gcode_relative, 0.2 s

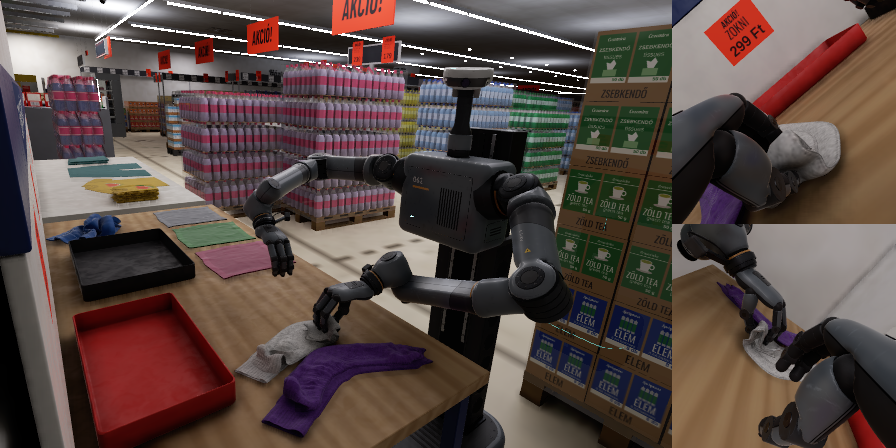R 497 -215 91, 6 34 -94, 18 92 35, 50, tips 17 13 123, 27 80 125, 6 80 125, -16 80 121. L 500 -9 25, 45 -8 -89, -87 17 -45, 11, tips 17 -36 122, 25 -63 124, 6 -65 124, -14 -62 121. Base. Camera 1026 654 537, -61 -74 -29, -78 63 4

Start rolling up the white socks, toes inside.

T1 G91 G1 X0.0 Y0.0 Z0.0 A0.0 B0.0 C0.0 S50.5
T2 G91 G1 X0.2 Y-0.2 Z0.4 A-0.5 B-0.9 C0.0 S0.0
T2 M100 (thumb) -0.1 -1.0 -0.3
T2 M100 (index) -0.1 1.3 -0.5
T2 M100 (middle) 0.0 1.7 0.1
T2 M100 (ring) 0.1 1.5 0.0
